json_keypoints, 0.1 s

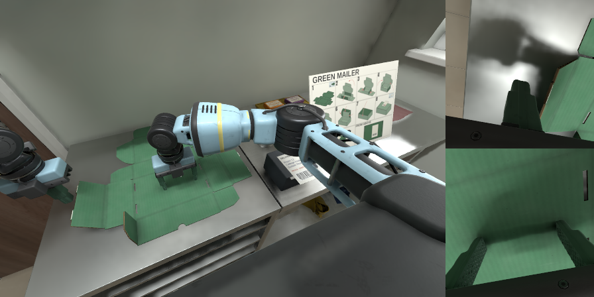R 500 -23 915, 0 0 -100, 1 -100 0, 90. L 526 276 962, -1 -5 -100, 2 -100 5, 0. Base. Head -22 45. Camera 144 -30 1392, 66 -27 -71, -38 -93 0
{"right": {"points": [500.5, -22.6, 1034.8, 500.0, 32.4, 914.8, 500.7, -77.5, 914.8]}, "left": {"points": [527.7, 282.9, 1082.2, 526.6, 266.4, 963.0, 526.3, 286.4, 961.9]}, "base": [0.0, 0.0, 0.000], "head": [-0.386, 0.786]}

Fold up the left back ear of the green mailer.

{"right": {"points": [501.0, -24.7, 1022.8, 499.6, 30.8, 903.0, 500.1, -79.4, 902.6]}, "left": {"points": [571.1, 271.6, 1071.3, 570.5, 259.9, 951.4, 570.2, 279.9, 951.2]}}
